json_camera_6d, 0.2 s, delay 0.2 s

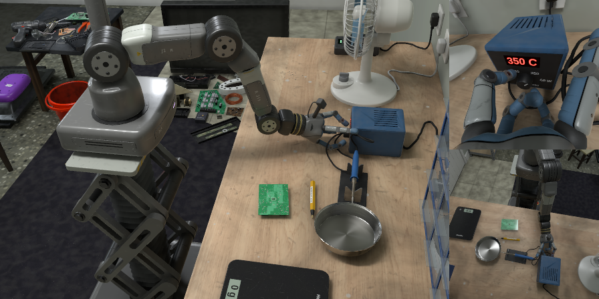R 336 -47 1410, 96 16 22, -16 99 -2, 37, tips 0 -26 123, 101 0 104, 0 25 123, 17 0 79. Camera 902, -7 -78 -62
{"arm": {"position": [0.336, -0.047, 1.410], "rotation": [0.226, 0.012, -0.974, -0.160, 0.987, -0.025], "gripper": 0.037, "thumb": [0.000, -0.026, 0.123], "index": [0.101, 0.000, 0.104], "middle": [0.000, 0.025, 0.123], "ring": [0.017, 0.000, 0.079]}}

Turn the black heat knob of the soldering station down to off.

{"arm": {"position": [0.337, -0.047, 1.409], "rotation": [0.226, 0.013, -0.974, -0.160, 0.987, -0.024], "gripper": 0.027, "thumb": [0.000, -0.015, 0.124], "index": [0.101, 0.000, 0.104], "middle": [0.000, 0.019, 0.124], "ring": [0.017, 0.000, 0.080]}}
